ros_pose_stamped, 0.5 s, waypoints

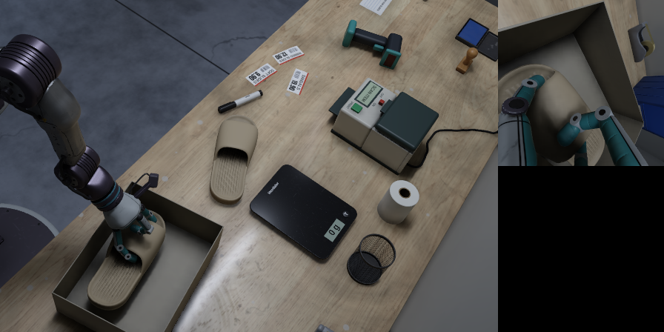R 538 128 97, 64 17 -75, 57 -76 31, 71, tips 0 -59 124, -15 -9 80, -44 25 126. Camera 880 -317 1230, -21 53 -82, 81 57 16
pose: {position: {x: 0.5380, y: 0.1284, z: 0.0970}, orientation: {x: 0.870, y: 0.343, z: 0.352, w: 0.042}}
gripper: {position: 0.0710}
thumb: {thumb_x: 0.0000, thumb_y: -0.0590, thumb_z: 0.1242}
index: {index_x: -0.0151, index_y: -0.0087, index_z: 0.0799}
middle: {middle_x: -0.0435, middle_y: 0.0251, middle_z: 0.1258}

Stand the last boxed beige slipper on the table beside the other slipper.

pose: {position: {x: 0.5497, y: 0.1301, z: 0.1900}, orientation: {x: 0.870, y: 0.344, z: 0.352, w: 0.042}}
gripper: {position: 0.0540}
thumb: {thumb_x: 0.0000, thumb_y: -0.0471, thumb_z: 0.1256}
index: {index_x: -0.0148, index_y: -0.0091, index_z: 0.0803}
middle: {middle_x: -0.0343, middle_y: 0.0198, middle_z: 0.1271}
